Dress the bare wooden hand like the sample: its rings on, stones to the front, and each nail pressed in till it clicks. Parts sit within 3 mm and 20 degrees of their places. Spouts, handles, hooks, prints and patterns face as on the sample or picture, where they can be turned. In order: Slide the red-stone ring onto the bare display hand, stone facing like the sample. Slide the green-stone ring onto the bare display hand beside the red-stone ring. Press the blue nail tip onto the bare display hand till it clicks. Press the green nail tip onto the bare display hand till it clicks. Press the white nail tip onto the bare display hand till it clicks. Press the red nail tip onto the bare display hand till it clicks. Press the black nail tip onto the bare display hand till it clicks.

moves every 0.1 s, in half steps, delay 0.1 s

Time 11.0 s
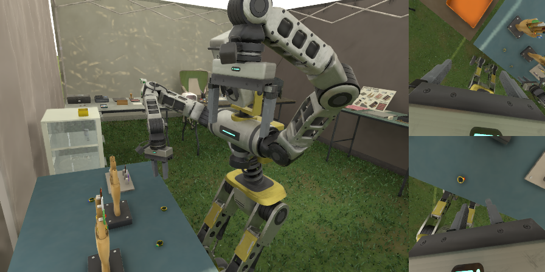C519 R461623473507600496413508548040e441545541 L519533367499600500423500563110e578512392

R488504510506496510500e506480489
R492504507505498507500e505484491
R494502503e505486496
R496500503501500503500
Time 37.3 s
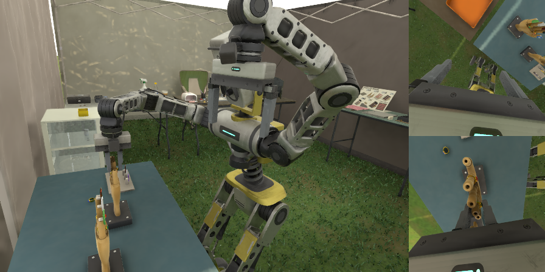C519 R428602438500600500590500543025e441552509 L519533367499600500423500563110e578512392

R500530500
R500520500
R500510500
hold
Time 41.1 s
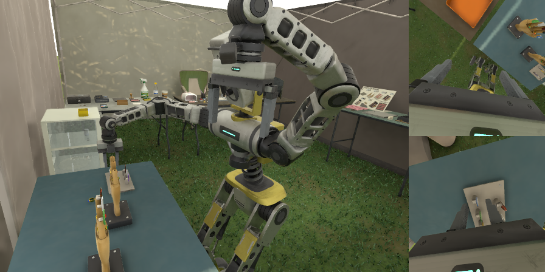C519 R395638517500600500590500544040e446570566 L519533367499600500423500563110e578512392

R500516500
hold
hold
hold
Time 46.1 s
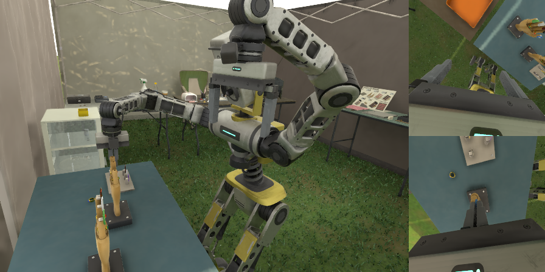C519 R420605458499600499590501544003e437554529 L519533367499600500423500563110e577512392

hold
hold
R501500498
hold
hold
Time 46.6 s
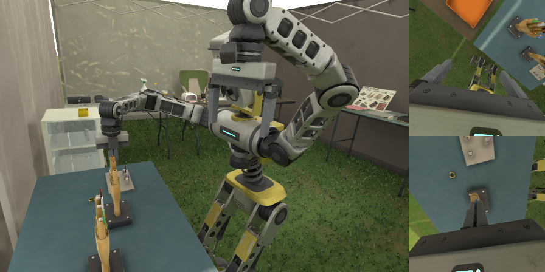C519 R420605458500600500590500544003e437554528 L519533367499600500423500563110e577512392

R500500500500500500523
hold
hold
hold
hold
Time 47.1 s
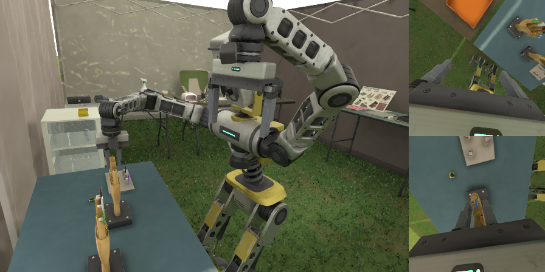C519 R420605458499600500590500544026e437554528 L519533367499600500423500563110e577512392

hold
R500476500
R499456506
R486464536
R470488570
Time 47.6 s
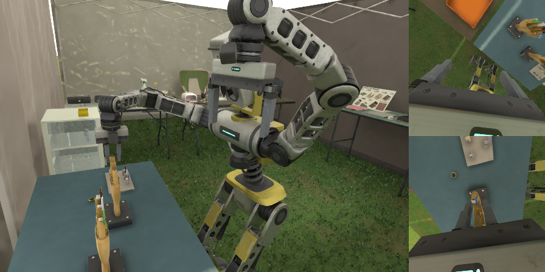C519 R419599462499600500590501544026e438552531 L519533366499600500423500563110e577512392

R462514591e504510574
R460534594e508516576
R461546592
R463552589
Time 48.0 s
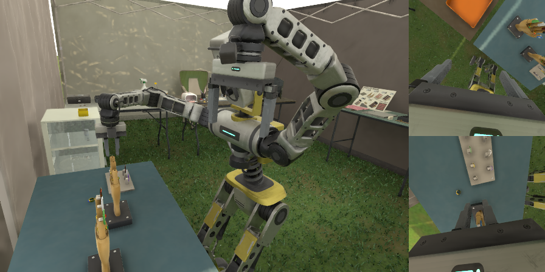C519 R410605482500600500590501544026e440556548 L519533367499600500423500563110e577512392

R464558587
R466564584
R468574574
R471580564
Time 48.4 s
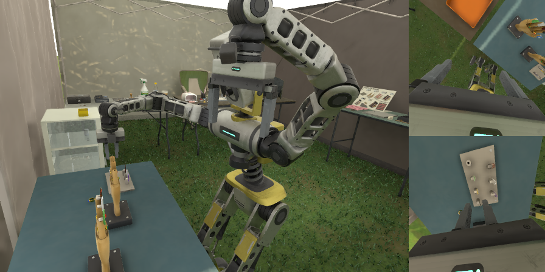C519 R403620500500600500590500544026e443563560 L519533367499600500423500563110e577512392

R482580543
R492574520
R496558507
R499540502
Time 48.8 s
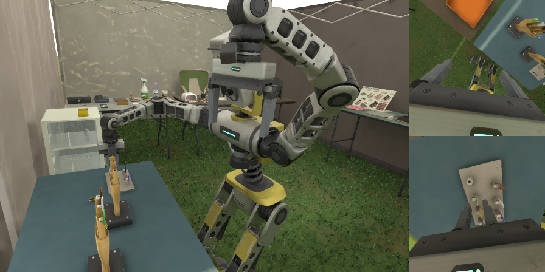C519 R400636506500600500590500544026e444569563 L519533367499600500423500563110e577512392

R500526500
R501518498e497500494
Re499494497
hold
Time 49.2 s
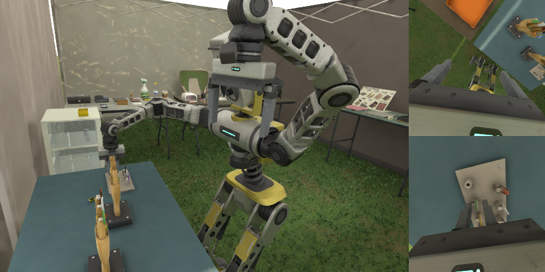C519 R400640506500600500590500544026e443569562 L519533367500600500423500563110e578512392

R500500500
hold
R500500500500500500474
hold
hold
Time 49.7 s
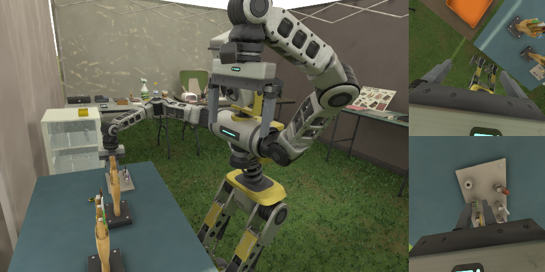C519 R400640506500600500590500544003e443569562 L519533367499600500423500563110e578512392

hold
hold
hold
R500476500
R501450498
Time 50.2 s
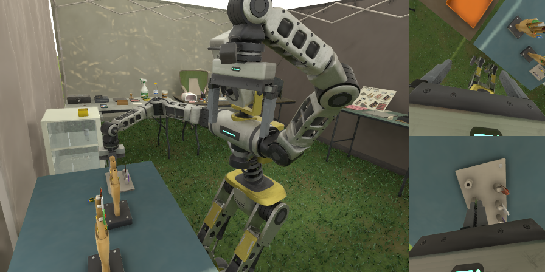C519 R400638506499600500590500544003e444568562 L519533367500600500423500563110e578512392

R505424491
R507406483
R513400471501500498500
R520404456
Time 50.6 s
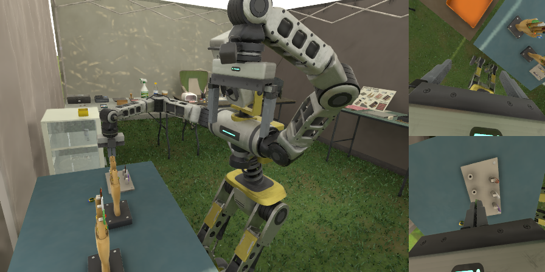C519 R402618503500600500590500544003e444563561 L519533367499600500423500563110e578512392

R524410445
R526418437e489460456
R530424430e490458450
R533430424e491462443
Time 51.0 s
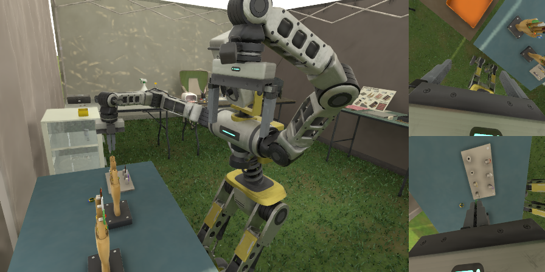C519 R408600489500600500590500544003e441555552 L519533367499600500423500563110e577512392

R534436421e492464437
R536440417
R538446414
R539452412
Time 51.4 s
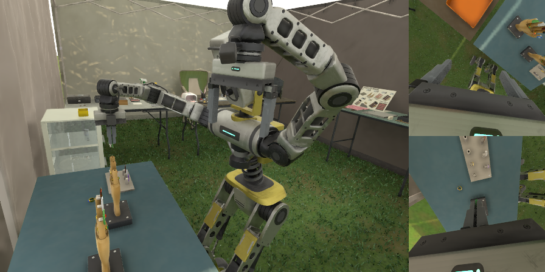C519 R416586471500600500590500544003e440547536 L519533367500600500423500563110e577512392

R541458409
R542466407
R541474404
R541486404
